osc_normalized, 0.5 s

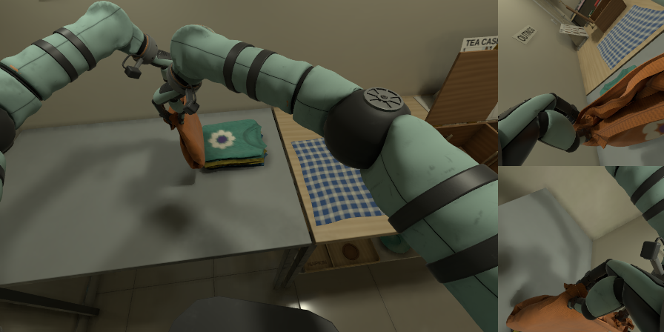R 511 247 252, 17 -2 -98, 9 100 0, 3, tips 14 31 104, 18 48 105, 7 46 105. L 645 288 252, 15 11 -98, -60 80 0, 0, tips 12 -36 103, 18 -48 105, 5 -49 105. Base. Head 8 46. Camera 122 14 596, 62 9 -78, 14 -99 -1

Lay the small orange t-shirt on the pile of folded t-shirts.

[-0.018, -0.007, 0.008, 0.000, -0.004, 0.000, 1.00, 0.000, 0.000, 0.000, 0.000, 0.000, 0.000, 0.000, 0.000, 0.000, -0.017, -0.004, 0.010, 0.000, -0.004, 0.000, 1.00, 0.000, 0.000, 0.000, 0.000, 0.000, 0.000, 0.000, 0.000, 0.000, 0.096, 0.017, 0.000, 0.000, 0.000]
